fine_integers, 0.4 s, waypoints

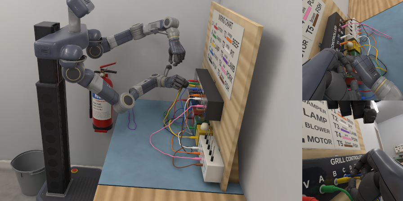R 657 -55 248, 91 -35 -23, -11 -73 67, 0, tips 17 36 107, 19 51 109, 6 45 63, -10 43 56, -22 42 51. L 564 19 331, -2 3 -100, -40 92 3, 10, tips 18 -29 106, 18 -65 108, 7 -43 74, -10 -40 66, -21 -39 60. Base. Camera 486 -1471 786, -2 91 -41, 100 5 7
65704,-5463,24814,20091,4024,13705,0,1677,3622,10669,1907,5147,10876,611,4463,6313,-1035,4263,5630,-2184,4165,5134,56425,1869,33095,6341,-30658,-465,994,1769,-2917,10602,1753,-6481,10752,657,-4340,7385,-1017,-4002,6609,-2146,-3864,5985,0,0,0

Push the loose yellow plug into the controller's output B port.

66167,-5713,24351,20110,4014,13671,0,1980,5417,9578,2300,3440,9577,607,4465,6310,-1055,4288,5602,-2114,4128,5195,56483,1849,33053,6336,-30645,-477,1029,1700,-2871,10673,1749,-6471,10745,655,-4348,7404,-1026,-4002,6566,-2118,-3859,5993,15,10,1
